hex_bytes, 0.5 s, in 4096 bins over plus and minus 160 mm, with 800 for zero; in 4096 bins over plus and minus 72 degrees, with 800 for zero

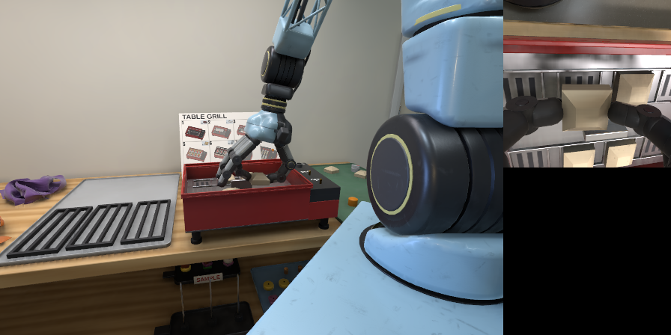R 18 233 643, -19 98 -4, -96 -19 -21, 40, tips 0 -34 158, 30 96 176, 0 30 160, -30 94 176. Base. Camera 372, 0 30 95, 100 0 0

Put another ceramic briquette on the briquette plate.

7F97BE94180B8007F2BA58007AD8088008207F08008A383E800800800800800800
